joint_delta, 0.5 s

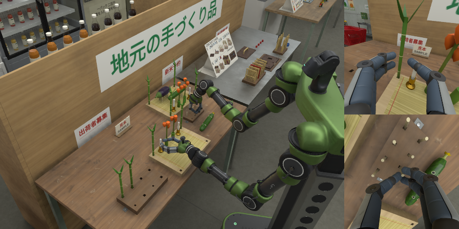R joints 42 25 87 26 -89 125, 523 -575 70, -8 -10 -99, -96 -28 10, 0, tips 0 -7 145, 12 8 147, -12 3 146. L joints -36 12 82 60 -13 33, 669 -144 152, 99 -11 -6, -11 -99 2, 24, tips 0 21 146, 12 -20 146, -12 -20 147. Torso joints 593. Base. Camera 466 1050 1372, 10 -76 -64, -99 -16 3

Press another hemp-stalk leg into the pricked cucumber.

R486381729497405561500t500507496i500493497m500496498 L500501499501500499501t500500500i500500500m500500500 B500500500
